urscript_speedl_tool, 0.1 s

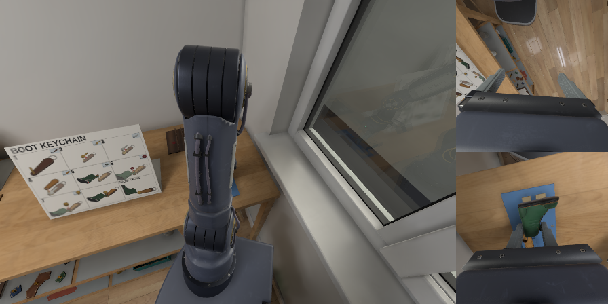R -27 630 382, -1 100 0, -98 -1 -21, 36. L -457 248 -193, 0 100 0, -22 0 -98, 110. Base. Head -77 51. Camera 701, 0 77 63, 100 0 0

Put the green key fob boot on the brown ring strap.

speedl(in_tool([0.004, -0.005, 0.030, 0.00, 0.00, 0.00]), a=5) # right
rq_move(185) # right
speedl(in_tool([-0.001, -0.004, 0.000, 0.00, 0.00, 0.00]), a=5) # left
rq_move(0) # left
set_base([0.000, 0.000, 0.00])
set_head([0.00, 0.00])
